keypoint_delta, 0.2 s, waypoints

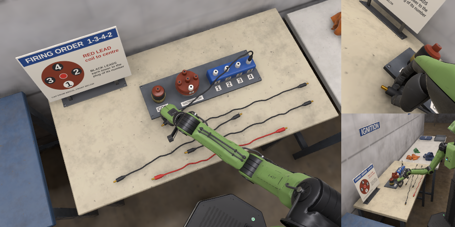R -16 1225 374, -2 100 -2, -59 0 81, 9, tips 14 36 124, 23 60 126, 6 60 124, -10 40 59. Base. Camera 1242, 0 95 32, 100 0 0

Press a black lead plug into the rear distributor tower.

R509470494487500534495496517t504528488i497483493m500489495r500501498 B500500500
